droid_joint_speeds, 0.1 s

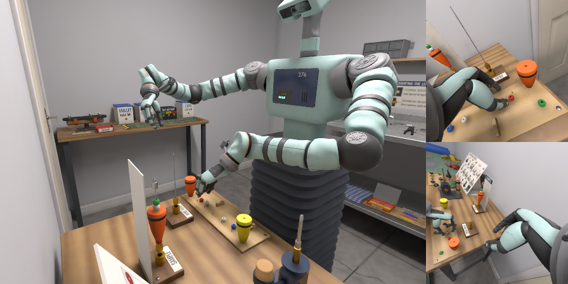R joints 54 51 -30 84 116 -85 29, 540 -186 250, -24 35 -91, 82 57 0, 12, tips 13 22 104, 13 57 106, 5 37 63. L joints 53 30 -72 100 40 -76 121, 467 -12 50, 3 -36 -93, -100 -8 0, 13, tips 13 -21 105, 13 -57 105, 5 -36 62. Torso joints 346. Base. Camera 812 530 407, -55 -79 -28, -82 57 1

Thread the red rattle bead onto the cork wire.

[-0.01, 0.00, 0.00, 0.00, -0.01, 0.00, 0.00, 0.85, 0.000, 0.000, 0.000, 0.000, 0.000, 0.000, 0.000, 0.000, 0.000, -0.04, -0.17, -0.11, -0.26, -0.19, 0.17, 0.02, 0.83, 0.000, 0.000, 0.000, 0.000, 0.000, 0.000, 0.000, 0.000, 0.000, 0.003, 0.000, 0.000, 0.00]
